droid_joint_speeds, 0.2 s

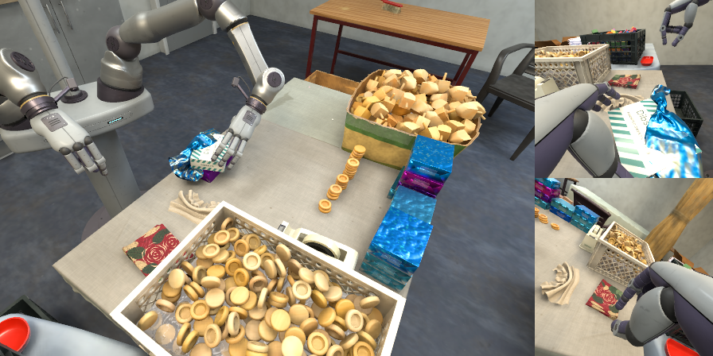R joints -13 29 128 -148 25 141, 532 -53 177, 16 10 -98, 97 16 18, 1, tips 17 35 137, 24 67 138, 6 37 98, -11 31 88. L joints 31 48 86 -142 -60 89, 528 285 80, -31 -45 -84, -72 69 -10, 106, tips 18 34 122, 31 -135 122, 5 -138 123, -20 -137 119. Camera 1157 -66 657, -54 46 -70, 62 78 4

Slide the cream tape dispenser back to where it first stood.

[0.00, 0.00, 0.00, 0.00, 0.00, 0.00, 1.00, 0.000, 0.000, 0.000, 0.000, 0.000, 0.000, 0.000, 0.000, 0.000, 0.000, 0.000, 0.000, 0.00, 0.00, 0.00, 0.00, 0.00, 0.00, 0.00, 0.002, 0.007, -0.009, 0.000, 0.000, 0.000, 0.000, 0.000, 0.000, 0.000, 0.000, 0.000]
